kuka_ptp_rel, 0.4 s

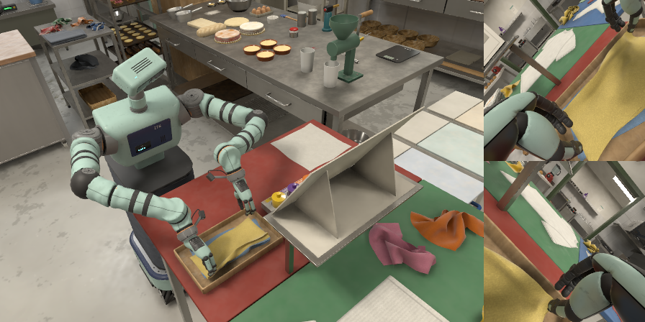R joints 110 44 -102 74 -141 53 -114, 744 -115 892, 26 -1 -97, 97 0 26, 14, tips 13 26 105, 18 53 106, 4 53 105. L joints 90 48 -60 94 83 -98 94, 635 102 918, 1 0 -100, -100 0 -1, 21, tips 13 -23 105, 18 -56 105, 3 -56 105. Torso joints 154. Base. Camera 1370 -368 1828, -66 43 -62, 59 80 -7

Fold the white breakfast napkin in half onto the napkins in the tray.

R: PTP_REL {A1 5.68, A2 5.32, A3 -0.41, A4 9.61, A5 8.62, A6 6.79, A7 -5.79}
R: GRIP(24.3)
R: SET_thumb({thumb_x -0.1, thumb_y -5.9, thumb_z 0.0})
R: SET_index({index_x 0.0, index_y 5.7, index_z 0.0})
R: SET_middle({middle_x 0.0, middle_y 5.8, middle_z 0.0})
L: PTP_REL {A1 -0.38, A2 3.41, A3 -0.48, A4 8.72, A5 2.71, A6 -3.35, A7 6.13}
L: GRIP(28.3)
L: SET_thumb({thumb_x -0.2, thumb_y 3.4, thumb_z 0.0})
L: SET_index({index_x 0.1, index_y -3.9, index_z 0.0})
L: SET_middle({middle_x 0.0, middle_y -3.9, middle_z 0.0})
